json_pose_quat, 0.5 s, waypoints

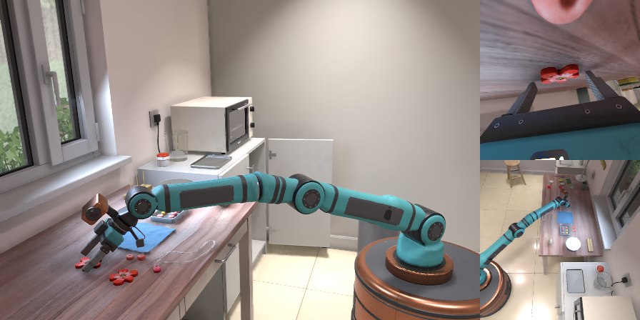R 1328 -103 19, 75 -4 -66, 5 100 -1, 94. Camera 1383 1061 595, -42 -87 -26, -90 44 -3
{"arm": {"position": [1.328, -0.103, 0.019], "rotation": [0.415, 0.022, 0.909, -0.013], "gripper": 0.094}}

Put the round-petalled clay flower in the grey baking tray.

{"arm": {"position": [1.329, -0.102, 0.010]}}
